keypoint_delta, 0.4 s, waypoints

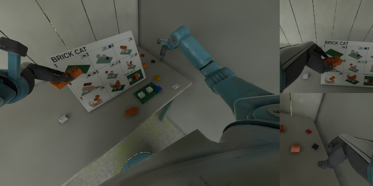R 150 394 597, -21 98 3, 15 1 99, 34, tips 15 13 124, 15 81 126, 6 43 74. L -258 227 234, 34 73 59, 86 0 -50, 14, tips 15 -26 124, 16 -67 125, 6 -45 63. Base. Camera 486, 0 81 58, 100 0 0

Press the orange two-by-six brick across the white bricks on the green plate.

R500500500501500504500500495t500500500i500500500m500500500 L632515534507500489535500480t502478493i503522493m500500500 B500500500
